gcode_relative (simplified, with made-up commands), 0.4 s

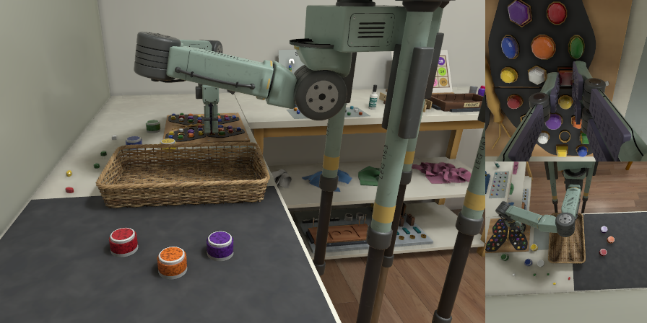R 412 -423 39, 0 0 -100, 8 100 0, 14. Base. Camera 562 775 437, -19 -90 -40, -98 21 0

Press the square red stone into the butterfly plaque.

G91 G1 X0.1 Y-0.2 Z-14.6 A0.0 B0.0 C0.0 S0.3
